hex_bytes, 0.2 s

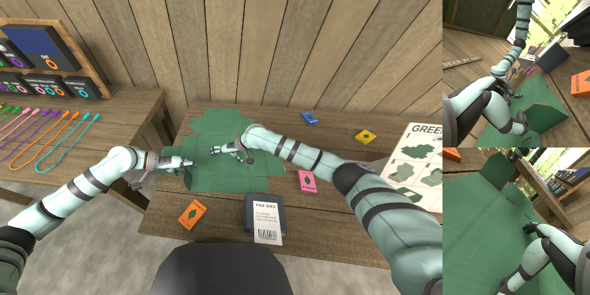R 26 561 367, -1 100 1, -96 -2 29, 81, tips 12 -31 89, 18 110 90, 3 112 90. L -118 481 261, 49 87 8, -86 49 -13, 23, tips 14 -17 89, 13 -68 91, 5 -37 62. Base. Head 0 44. Camera 558, 0 79 61, 100 0 0

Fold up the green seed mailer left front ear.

7FC7F98038008008000008108048028008008008067F380083A6F18DD7867F8800AAF7FE80D80C800800800800800800800800800800800
